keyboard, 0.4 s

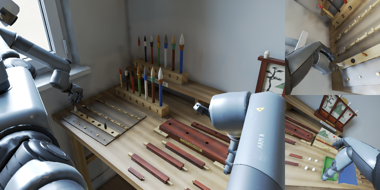R 239 449 438, 0 100 0, 87 0 50, 96, tips 17 -13 122, 29 106 123, 6 107 125, -18 107 121. L -389 631 1066, -28 95 14, -42 1 -91, 15, tips 17 -31 124, 25 -63 124, 6 -63 125, -13 -40 66. Base. Camera 711, -2 49 87, 100 5 0

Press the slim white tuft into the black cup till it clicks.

L> a2 f29 s2
